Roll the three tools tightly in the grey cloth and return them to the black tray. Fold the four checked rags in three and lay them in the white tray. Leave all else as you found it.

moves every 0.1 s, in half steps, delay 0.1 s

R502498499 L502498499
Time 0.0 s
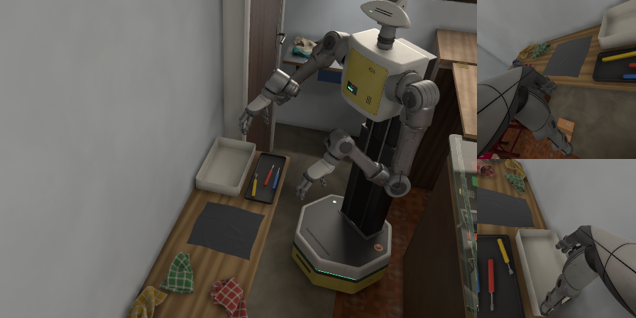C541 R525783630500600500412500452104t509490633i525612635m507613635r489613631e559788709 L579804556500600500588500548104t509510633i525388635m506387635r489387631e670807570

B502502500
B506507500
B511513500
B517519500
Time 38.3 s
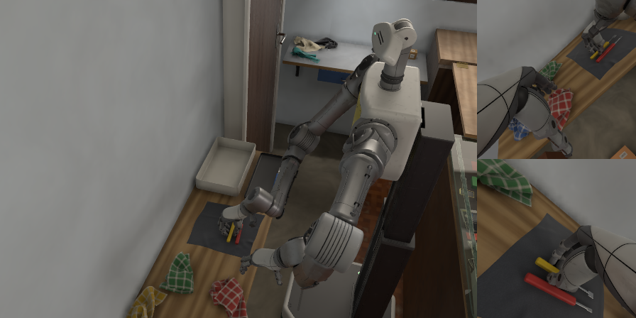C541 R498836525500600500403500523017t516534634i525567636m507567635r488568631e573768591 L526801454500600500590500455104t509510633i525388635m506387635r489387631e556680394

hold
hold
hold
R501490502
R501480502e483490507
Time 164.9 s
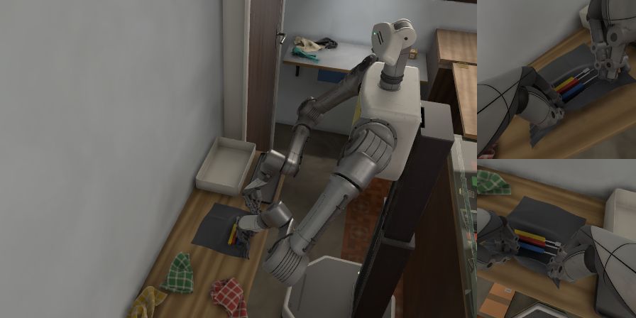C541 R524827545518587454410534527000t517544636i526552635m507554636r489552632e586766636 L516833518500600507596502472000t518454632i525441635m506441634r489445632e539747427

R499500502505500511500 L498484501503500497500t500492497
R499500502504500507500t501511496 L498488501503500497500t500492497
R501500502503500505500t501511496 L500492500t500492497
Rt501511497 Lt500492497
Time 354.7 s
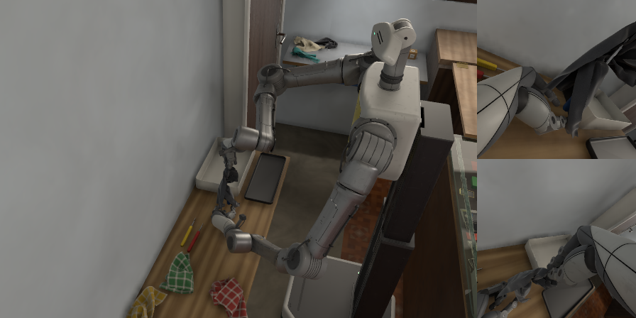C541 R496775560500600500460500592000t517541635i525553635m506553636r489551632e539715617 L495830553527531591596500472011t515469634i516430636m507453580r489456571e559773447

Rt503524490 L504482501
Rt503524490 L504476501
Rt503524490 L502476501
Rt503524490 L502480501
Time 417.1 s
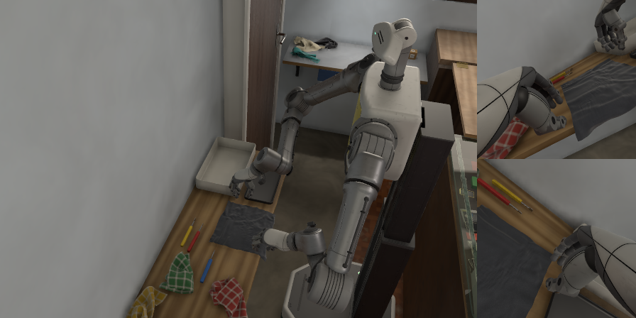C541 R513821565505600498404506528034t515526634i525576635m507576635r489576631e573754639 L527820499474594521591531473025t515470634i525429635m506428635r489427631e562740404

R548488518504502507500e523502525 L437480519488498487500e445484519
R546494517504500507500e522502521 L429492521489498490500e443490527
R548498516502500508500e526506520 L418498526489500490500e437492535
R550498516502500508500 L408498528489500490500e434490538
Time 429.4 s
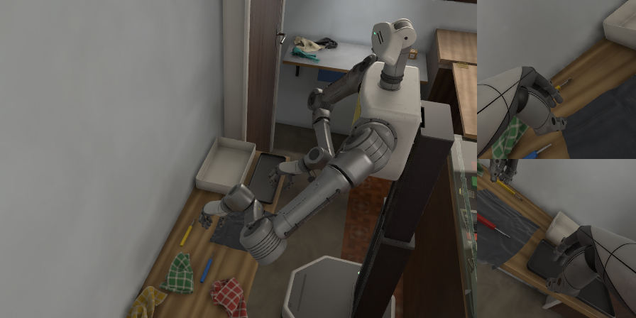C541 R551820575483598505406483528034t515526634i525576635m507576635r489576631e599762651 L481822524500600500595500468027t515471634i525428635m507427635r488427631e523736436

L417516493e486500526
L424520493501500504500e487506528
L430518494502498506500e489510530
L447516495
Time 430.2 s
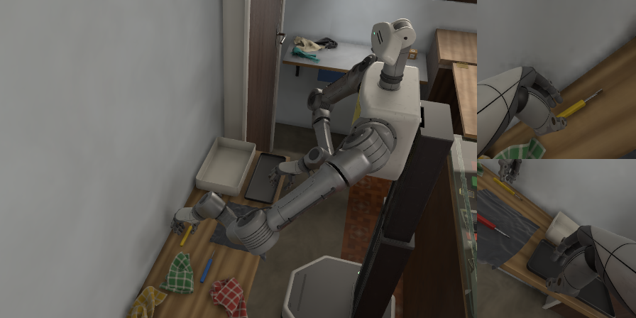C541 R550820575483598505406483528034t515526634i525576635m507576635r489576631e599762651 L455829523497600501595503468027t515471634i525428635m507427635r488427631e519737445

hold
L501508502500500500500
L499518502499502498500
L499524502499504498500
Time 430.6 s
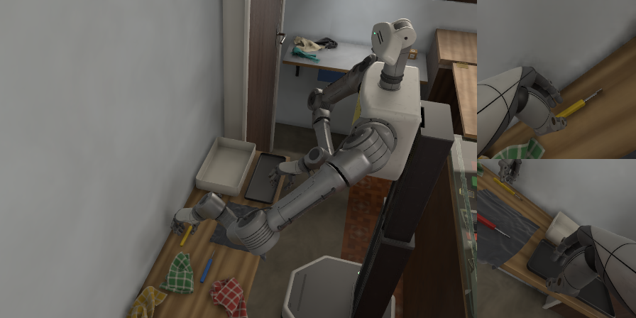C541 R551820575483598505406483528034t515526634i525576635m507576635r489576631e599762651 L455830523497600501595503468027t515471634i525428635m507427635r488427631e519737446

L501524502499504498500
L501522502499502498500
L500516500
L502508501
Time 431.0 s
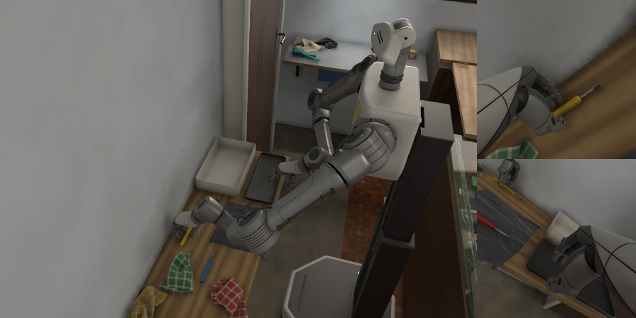C541 R550820575483598505406483528034t515526634i525576635m507576635r489576631e599762651 L455836523499600501594501466027t515471634i525428635m507427635r488427631e520740449

hold
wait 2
Lt501496500i500503500m500503500r500504500
L500498500t501494500i500505500m500504500r500505500
Lm500504500r500505500
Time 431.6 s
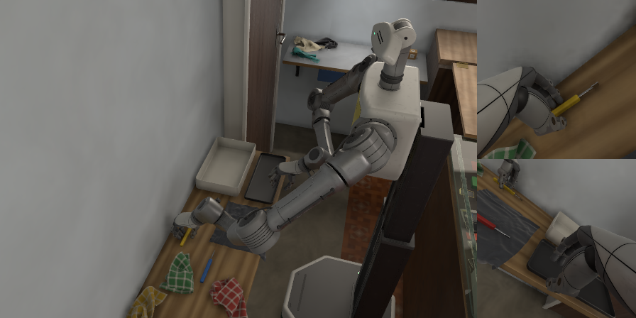C541 R550820575483598505406483528034t515526634i525576635m507576635r489576631e599762651 L455837523499600501594501466026t515470634i525428635m507428635r488428631e520741449

Lt501496500i500505500m500504500r500506500
Lt501496500i500505500m500504500r500505500
Lt501496500i500505500m500504500r500506500
Lt501496500i500505500m500504500r500506500
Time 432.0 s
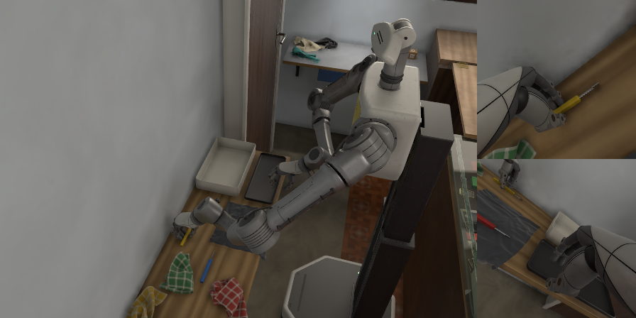C541 R550820575483598505406483528034t515526634i525576635m507576635r489576631e599762651 L455837523499600501594501466013t516464634i525435635m507434635r488435632e520741449

Lt500501500i499500500m500504500r500506500
Lm500505501r500500499
Lm500505500
Lt500497500i500501500m499500500r501501500
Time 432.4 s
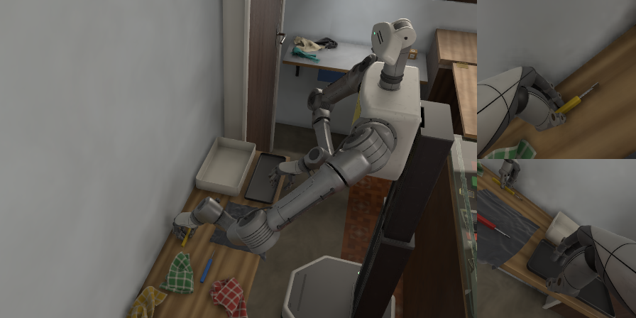C541 R551820575483598505406483528034t515526634i525576635m507576635r489576631e599762651 L455837523499600501594501466011t516464635i525436636m507439636r488440632e520741449

Lt501491498i500504499m499501499r501500500
Lt502486496i499507498m500502498r500501500
Lt501485495i499509497m500505497r500502499
Lt501486495r500502499
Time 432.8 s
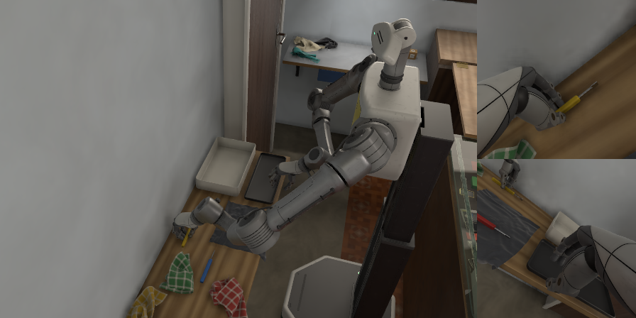C541 R550820575483598505406483528034t515526634i525576635m507576635r489576631e599762651 L455837523499600501594501466008t516462634i525437636m506439636r489439631e520741449

Lt501486496i499509497m500506498
Lt501486496
Lt501486495r500501500
Lt501485495
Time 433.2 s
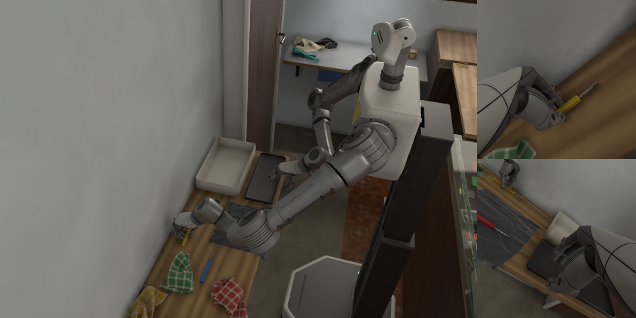C541 R550820575483598505406483528034t515526634i525576635m507576635r489576631e599762651 L455837523499600501594501466007t516462634i525438635m507439636r489440631e520741449

L502492499t501485495
L504480499t501485495
L506470500501500502500t501485495r500502499
L509468502501500504500t501485495e495482489
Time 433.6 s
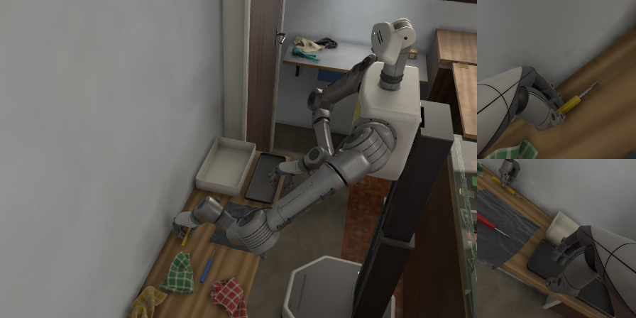C541 R550820575483598505406483528034t515526634i525576635m507576635r489576631e599762651 L455835523499600501594501466007t516462634i525438635m507439636r489440631e520740448

L518472499502500506500t501485495
L533476502502502508500t501485495r500501500
L555480504505500511500t501485495
L578480506507500517500t501485495
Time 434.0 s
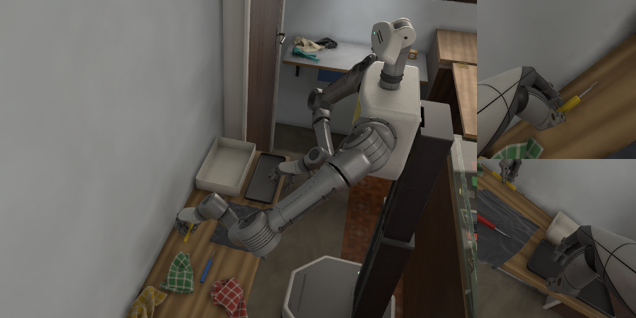C541 R550820575483598504406483528034t515526634i525576635m507576635r489576631e599762651 L458829523494600502594506466007t516462634i525438635m507439636r489440631e521738444

L597482507507500519500t501486495r500502499e549534458
L605486507508500521500t501486495e552538463
L606490509508500521500t501486495e554542471
L600494509507500519500t501485495m499505497e555542479
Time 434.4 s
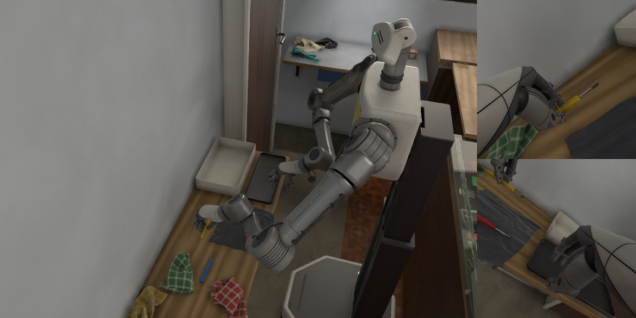C541 R551820575483598504406483528034t515526634i525576635m507576635r489576631e599762651 L477825525480598507592521467007t516462634i525438635m507439636r489440631e531745434

L591498507507502517500t501485495e552538486
L584504507506502515500t501485495r500501500e547536492
L582510505506500513500t501485495e547538496
L580514506506500513500t501485496e547538498
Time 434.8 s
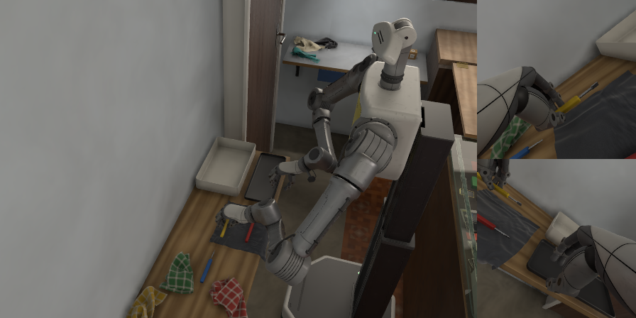C541 R550820575483598505406483528034t515526634i525576635m507576635r489576631e599762651 L496824526468594512588534468007t516462634i525438635m506439635r489440631e543753430

L580516504504500514500t500485496r500502499e546536502
L578520504503500512500t500485495e547534504
L569520504505500511500t500485495e543530505
L561518505504502509500t500485495r500501500e536526505
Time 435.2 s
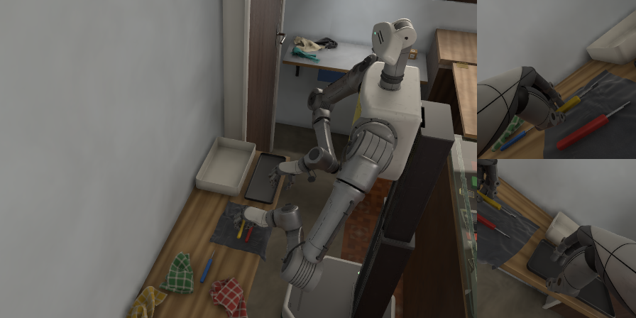C541 R550820575483598505406483528034t515526634i525576635m507576635r489576631e599762651 L512827527459590514585544469007t516462635i525438635m506439635r489441631e553761430

L550516501502502508500t500485495e528520505
L537512500502500506500t500485495
L523508500t500485495
Lt500485495r500502499
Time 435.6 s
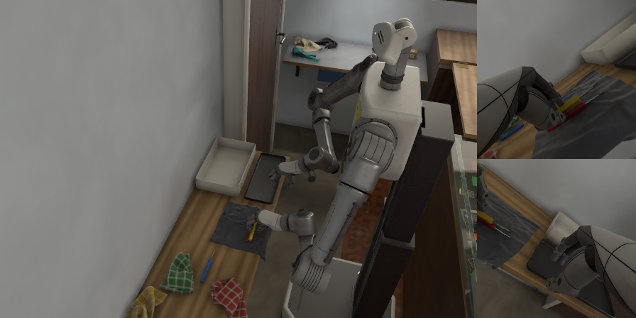C541 R551820575483598505406483528034t515526634i525576635m507576635r489576631e599762651 L523830527453587517582550470007t516462634i525438635m506439635r489441631e560766431

Lt500485495
Lt500485495
Lt500485495r500501500
L502500501t500485495
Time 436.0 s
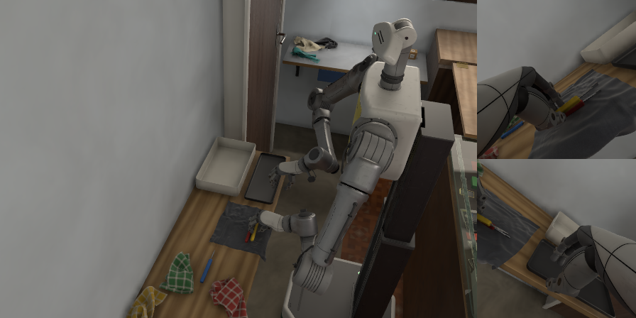C541 R550820575483598505406483528034t515526634i525576635m507576635r489576631e599762651 L524831527453587517582550470007t516462634i525438635m506439635r489441631e561766431

L501504502499500502500t500485495
L501510502499498502500t500485495r500502499
L498514501496498501500t500485495
L498514501496498501500t500485495
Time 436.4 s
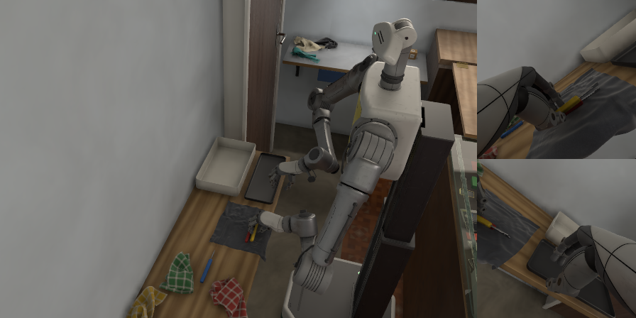C541 R551820575483598505406483528034t515526634i525576635m507576635r489576631e599762651 L524833527452586516581550470007t516462634i525438635m506439635r489441631e561767432

L500510500t500485495
L500506500t500485495
Lt500485495
L502498501t502484495m500504498
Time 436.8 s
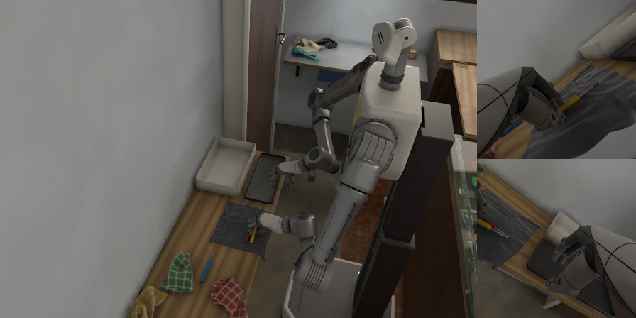C541 R551820575483598505406483528034t515526634i525576635m507576635r489576631e599762651 L523835527452586514581550470007t516462634i525438635m506439635r489441631e562768433

Lt502484495
Lt502484495
Lt501486496i499507498m500504499r500501500
L502496499t500493498i499502499m500499500r500497500
Lt500502500i500497500m500495500r500495500
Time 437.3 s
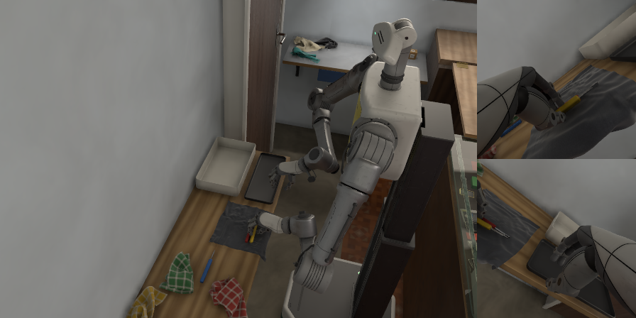C541 R551820575483598505406483528034t515526634i525576635m507576635r489576631e599762651 L523835528452587514581550470008t516462635i525438636m507439636r489440631e562768433

L502496499t499504500i500495500m500494500r500495500
Lt499505500i500496500m500495500r500494500
hold
Lt500501500m500499500
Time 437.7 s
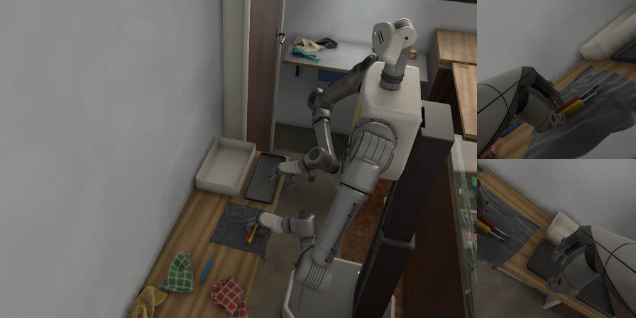C541 R551820575483598505406483528034t515526634i525576635m507576635r489576631e599762651 L523834527452587514581550470017t516466635i525433636m507432636r489433631e562768433

hold
hold
L504486499498498499500t500503500i500497500m500498500r500497500
L508474498497498495500t499505500i500495500m500495500r500495500
L507468496496498493500m500496500e489488489
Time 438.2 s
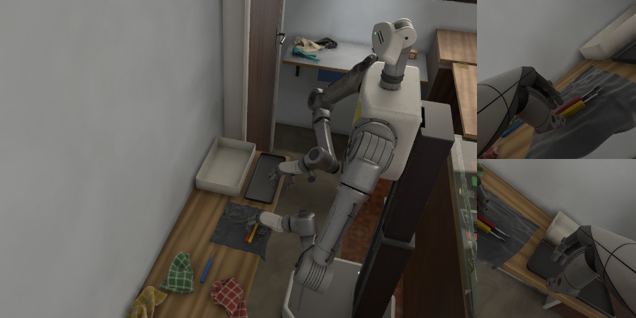C541 R550820575483598505406483528034t515526634i525576635m507576635r489576631e599762651 L524833527453587513582549470021t515468635i525431636m507431636r489430631e562768433

L502468493497498490500
L492474492497500488500
L481478484496500486500
L466480474496500485500
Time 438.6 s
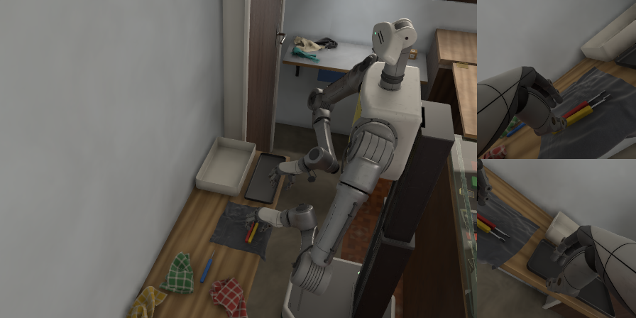C541 R551820575483598504406483528034t515526634i525576635m507576635r489576631e599762651 L523827525460591511586541470028t515472635i525427636m507427636r489427631e559765430

L453480463496502485500
L443482455495502483500e457440464
L435484449497500482500e455432462
L432486446497500482500e459430463
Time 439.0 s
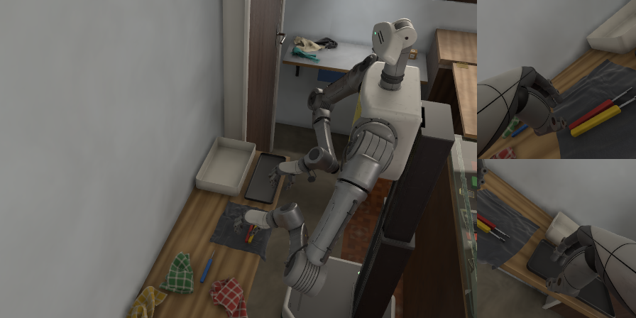C541 R550820575483598505406483528034t515526634i525576635m507576635r489576631e599762651 L512824517473596508590529468028t515472635i525427636m507427636r489427631e552755423

L432486446495500483500e465434468
L436488447496500485500e468438473
L443492449496500486500e474444478
L447498450497500488500e479450483
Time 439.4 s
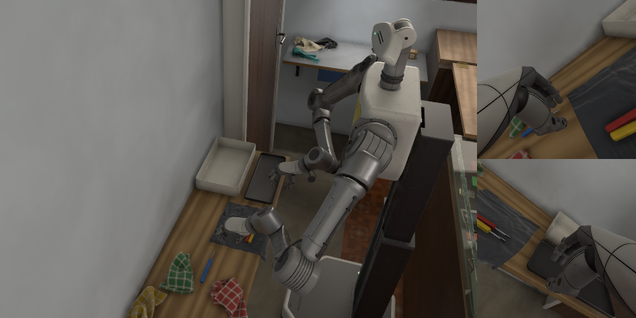C541 R550820575483598505406483528034t515526634i525576635m507576635r489576631e599762651 L498822505485599505593516467028t515472635i525427636m507427636r489427631e544740416

L449504449495500489500e480458489
L451512447495500489500e483464492
L453516446496500491500e486472495
L453518448496500493500e487478499
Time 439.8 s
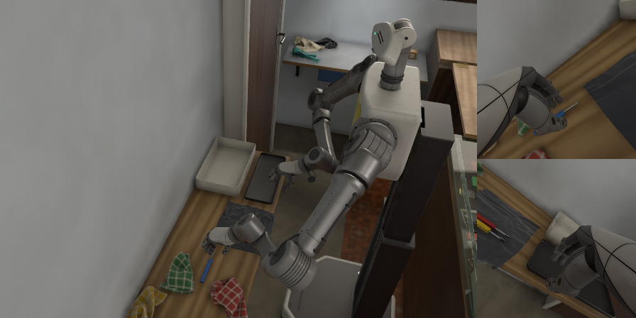C541 R550820575483598505406483528034t515526634i525576635m507576635r489576631e599762651 L486824493494600502594506467028t515472635i525427636m507427636r489427631e540731413

L461520452498500492500
L470516464498500494500
L479510475497500497500
L491504488
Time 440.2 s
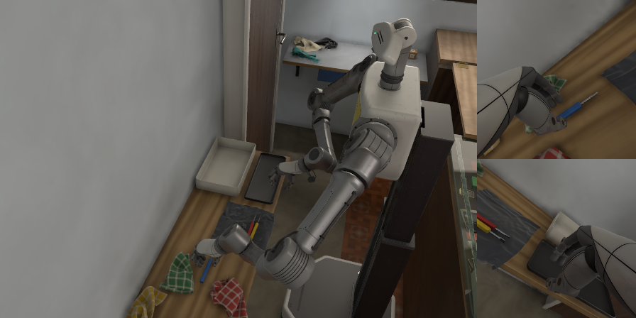C541 R550820575483598505406483528034t515526634i525576635m507576635r489576631e599762651 L478829484499600501594501466028t515472635i525427636m507427636r489427631e538727413

L499500496500500500500
hold
L502496501
hold
hold
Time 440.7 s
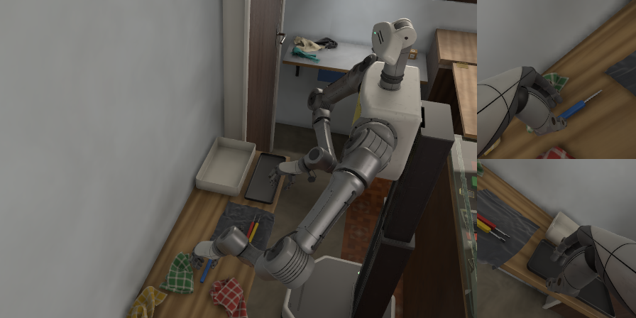C541 R550820575483598505406483528034t515526634i525576635m507576635r489576631e599762651 L477829483500600500594500466028t515472635i525427636m507427636r489427631e538727413

L503498503
hold
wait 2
L502506501
L501516502
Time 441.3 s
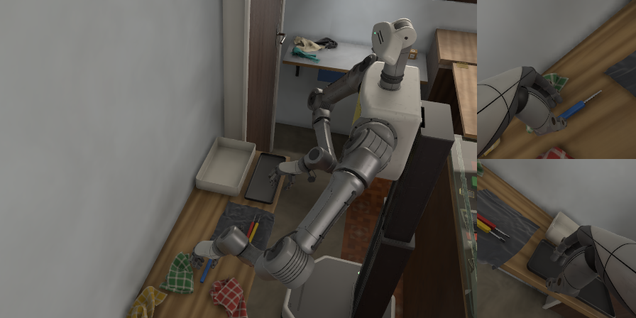C541 R550820575483598505406483528034t515526634i525576635m507576635r489576631e599762651 L477829483500600500594500466028t515472635i525427636m507427636r489427631e538727413

L501522502
L502526501
L502524501
L502516501
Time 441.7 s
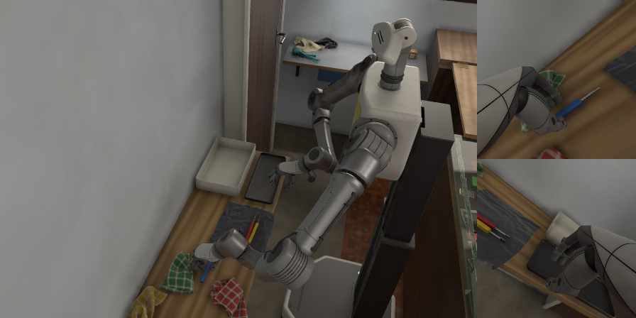C541 R550820575483598505406483528034t515526634i525576635m507576635r489576631e599762651 L477834483500600500594500466028t515472635i525427636m507427636r489427631e539731414

L502508501
hold
hold
hold
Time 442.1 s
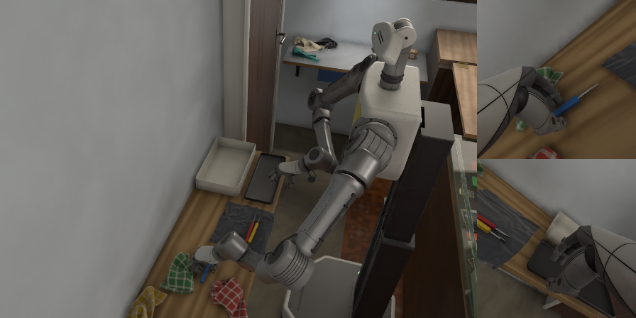C541 R550820575483598505406483528034t515526634i525576635m507576635r489576631e599762651 L477837483500600500594500466028t515472635i525427636m507427636r489427631e539733415

Lt501494500i500504500m500504500r500503500
Lt501493500i500506500m500506500r500505500
Lt501493500i500506500m500506500r500505500
Lt501494500i500506500m500506500r500505500
Lt501495500i500506500m500506500r500505500
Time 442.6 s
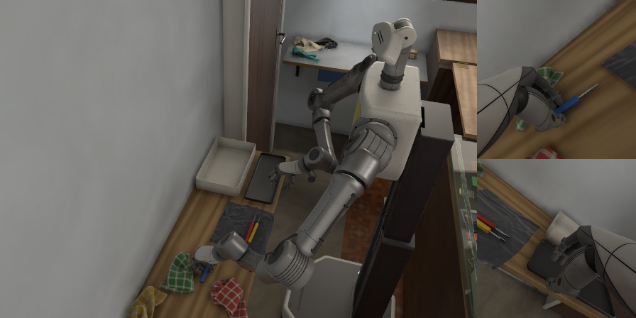C541 R550820575483598505406483528034t515526634i525576635m507576635r489576631e599762651 L477837483500600500594500466015t516464635i525433636m507434636r489432631e539733415

Lt501495500i500506500m500506500r500505500
Lt500496499i500503499m500501499r500506500
Lt501490496i499505498m500502498r500506500
Lt502484494i499507496m499503497
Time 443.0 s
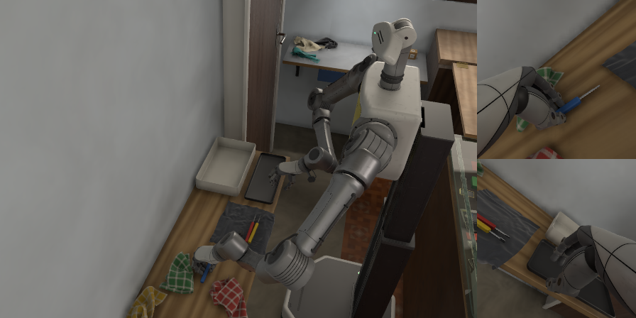C541 R550820575483598505406483528034t515526634i525576635m507576635r489576631e599762651 L477836483500600500594500466011t516464635i525436636m507437636r489438632e539733415

Lt502484494i499508497
Lt502484495r500503499
Lt501485495
Lt501486495
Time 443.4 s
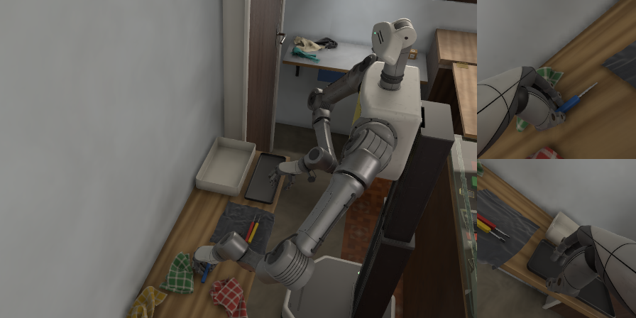C541 R550820575483598505406483528034t515526634i525576635m507576635r489576631e599762651 L477837483500600500594500466009t516462634i525436636m506437635r489439632e539733415

Lt501486495
Lt501486495
L502490501t501485495m500503499
L504480501501500502500t501485495
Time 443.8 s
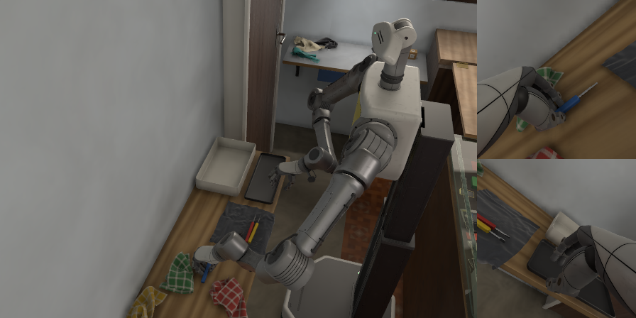C541 R550820575483598505406483528034t515526634i525576635m507576635r489576631e599762651 L477836483500600500594500466009t516462634i525436636m506437635r489439632e539733415

L504472501501500504500t501485495r500504498e496480491
L507468502501498504500t501485495e499482490
L514470507502498506500t501486496e507490488
L522476513502500508500t501486496r500503499
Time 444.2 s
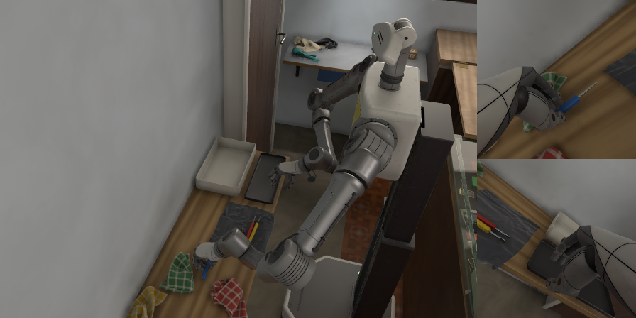C541 R550820575483598505406483528034t515526634i525576635m507576635r489576631e599762651 L478831484497600501594503467009t516462634i525436636m506437635r489440632e539730413

L533480522503500512500t501486495
L546482533504500514500t501485495
L559486542504500514500t501485495
L565488551504500515500t501486495
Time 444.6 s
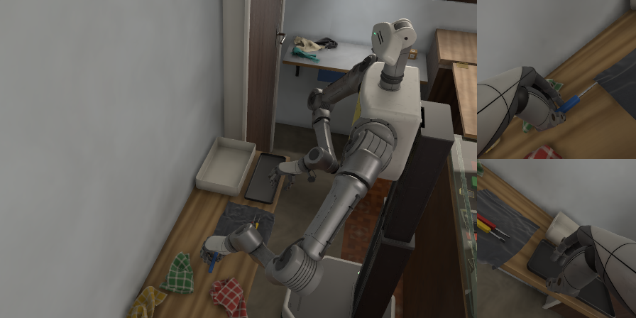C541 R550820575483598505406483528034t515526634i525576635m507576635r489576631e599762651 L485827489489599503594512467009t516462634i525436636m506437635r488440632e544732410

L569488556505500517500t501486495e529544509
L571490558505500517500t501486496e528546513
L569494556504500515500t501486496i498509497e529552517
L564496553504500515500t500485496e530554521
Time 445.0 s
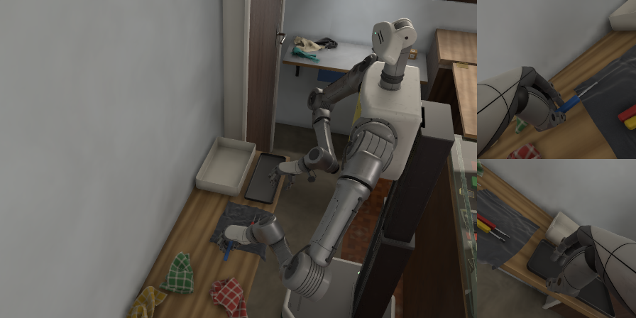C541 R550820575483598505406483528034t515526634i525576635m507576635r489576631e599761651 L499824501476597507591524468009t516462634i525436636m506437635r488440632e551741412

L558498549504500515500t500485495m500502499e529550523
L555504545504500514500t500485495i499509497e528548526
L553510544503500512500t500485495
L552514546504500514500t500486495
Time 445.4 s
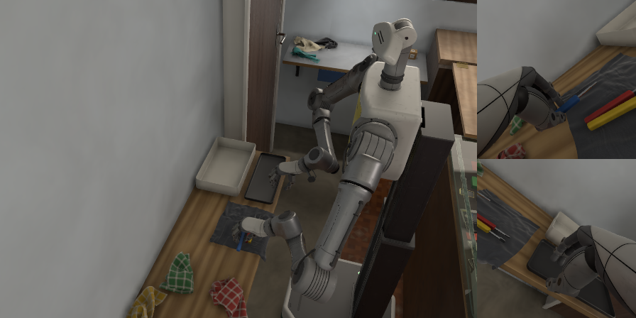C541 R550820575483598505406483528034t515526634i525576635m507576635r489576631e599762651 L511824511466594509588535469009t516462634i524436636m506437635r488440632e558752416

L552518546504500514500t500486495
L549520545504498514500t500486495r500504498e529548538
L546520540503498512500t500486496e525542539
L540518535503500510500t500486496e524534535
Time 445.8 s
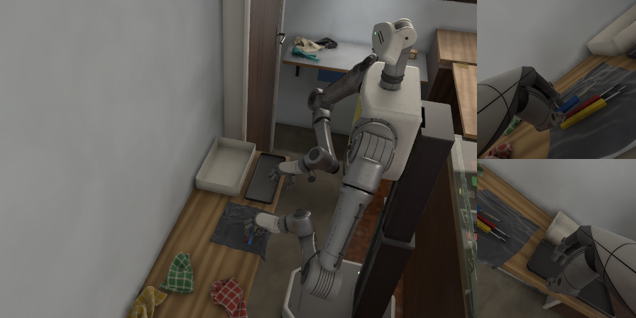C541 R551820575483598505406483528034t515526634i525576635m507576635r489576631e599762651 L521828520457589511585545471009t516462634i524436636m506437635r488440631e565763424

L532516527502500508500t500486496r500502499e520528528
L524514521502500506500t500485495m500502500e514520523
L516508512503500503500t500485495e508512514
L508502506t500485495
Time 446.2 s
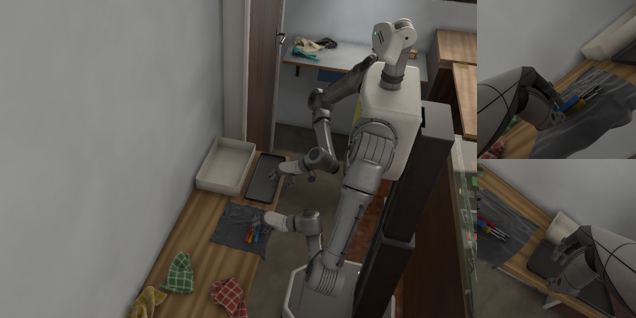C541 R551820575483598505406483528034t515526634i525576635m507576635r489576631e599762651 L527832526452587512582550472009t516462634i524436636m506437635r488440631e570770430

L502500501500500500500t499486495
Lt499486495
Lt499486495
Lt499486496
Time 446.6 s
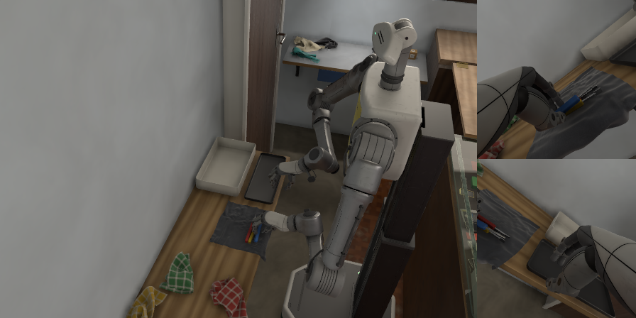C541 R550820575483598505406483528034t515526634i525576635m507576635r489576631e599762651 L528832526452587513582550472009t516462634i524436636m506437636r488440631e570770431

Lt499486496
L501500498t499486496
Lt499486495
Lt499486495
